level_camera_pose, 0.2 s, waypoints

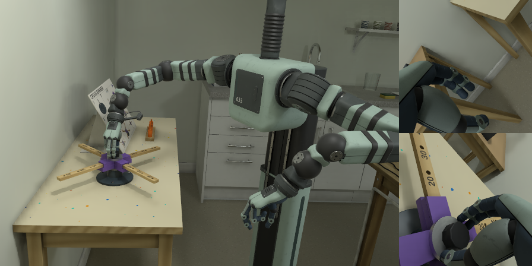R -285 515 1260, 0 100 0, -9 0 -100, 41, tips 13 12 105, 20 66 106, 5 66 105, -9 34 53. L 190 503 810, 1 100 0, 100 -1 4, 34, tips 12 -16 104, 20 -63 106, 5 -63 105, -8 -34 56. Base. Camera 620, 2 31 95, 100 -7 0
R429629565500600500491500400041t500500500i500500500m500500500r500500500 L547626452501600500600499504034t500500500i500500500m500500500r500500500 B500500500

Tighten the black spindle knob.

R429628565500600499529499404041i500501500m500501500r500500501 L547626452502600500600498504035r500500499
